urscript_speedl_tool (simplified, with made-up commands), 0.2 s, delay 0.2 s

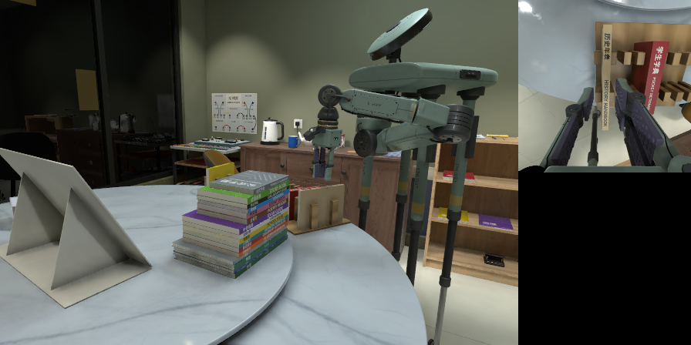R 210 222 1037, -3 100 3, -49 -4 87, 30. Base. Camera 379, 0 21 98, 100 -1 0

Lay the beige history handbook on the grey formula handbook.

speedl(in_tool([0.004, 0.001, 0.000, 0.01, 0.02, 0.01]), a=5)
rq_move(192)
set_base([0.000, 0.000, 0.00])
